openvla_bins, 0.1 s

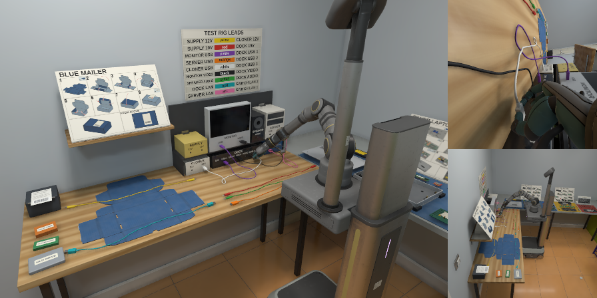R 191 52 1713, -28 56 78, -86 21 -46, 5, tips 14 27 91, 17 50 93, 6 38 52. Base. Camera 753, -1 -92 -40

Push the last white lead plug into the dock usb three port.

128 128 128 128 128 128 0 128 128 128 128 128 128 128 128 128 128 128 128
